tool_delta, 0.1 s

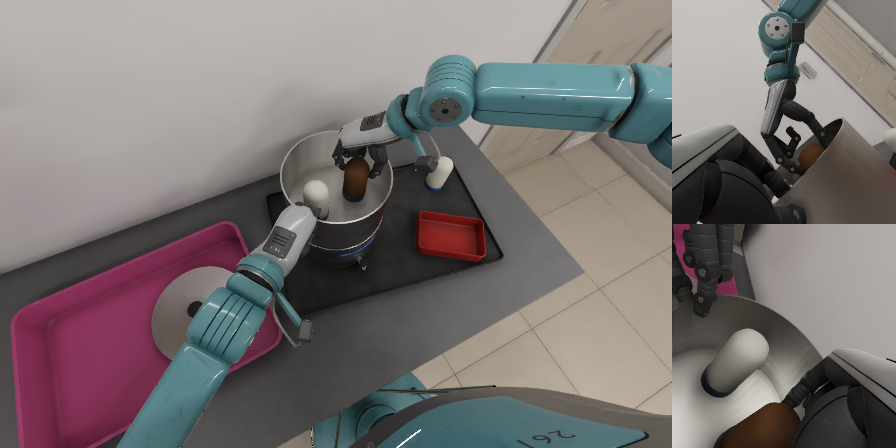R 53 474 353, 0 100 0, -95 0 31, 27, tips 15 18 124, 15 76 125, 6 44 64. L -27 467 233, 23 79 56, -31 61 -73, 0, tips 16 -40 123, 16 -55 125, 7 -45 63. Base. Camera 707, 2 90 44, 100 -2 0

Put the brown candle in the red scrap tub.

R499501500500500462484t500508499i501491499m500500500 L500500501501500500500t502486495i504519492m500500500
